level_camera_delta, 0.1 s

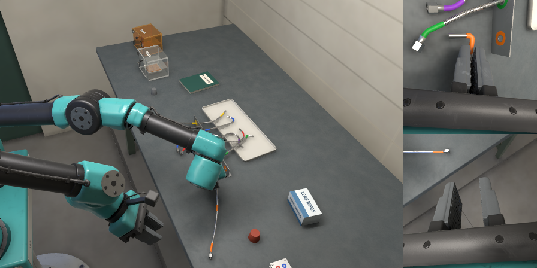R -82 754 463, 69 71 -10, -3 -10 -99, 26. L 71 912 775, 18 76 62, 91 -38 20, 4. Camera 953, 3 69 73, 100 -4 0

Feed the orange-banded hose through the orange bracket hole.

R500500500 L501463501495501498496
